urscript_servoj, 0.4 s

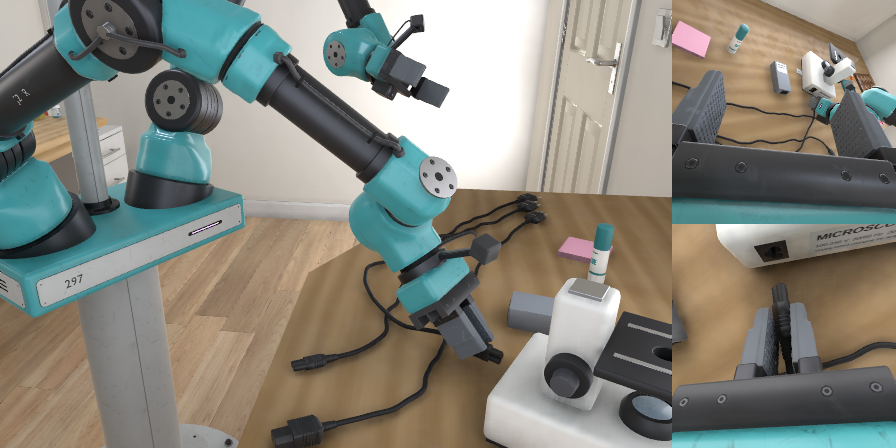R joints -15 62 73 101 -24 74, 792 0 36, 67 2 -75, 2 -100 0, 15. L joints 24 10 133 142 44 31, 536 324 281, 97 -12 -23, 0 -88 47, 94. Camera 1021 -579 441, -56 74 -38, 80 60 0
servoj([-0.2550, 1.0843, 1.2792, 1.7690, -0.4222, 1.3001]) # right
rq_move(216) # right
servoj([0.4217, 0.1758, 2.3251, 2.4745, 0.7633, 0.5383]) # left
rq_move(0) # left

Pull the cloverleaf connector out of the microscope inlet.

servoj([-0.2381, 1.0857, 1.2785, 1.9203, -0.4302, 1.1535]) # right
rq_move(255) # right
